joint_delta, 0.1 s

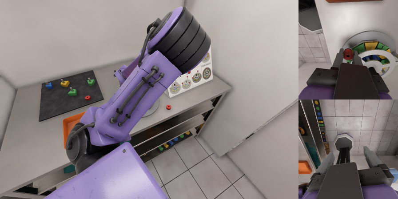R joints 151 45 66 107 -3 -123 99, 388 -170 385, 0 0 -100, 0 -100 0, 94. L joints 136 -12 -54 133 78 -53 75, 283 463 95, 0 0 -100, 40 92 0, 30. Torso joints 734. Base. Head 52 48. Camera 99 63 629, 41 53 -74, 79 -62 0

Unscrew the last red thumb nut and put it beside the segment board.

R500501500500500499499500 L481485489499525475837470 B500500500
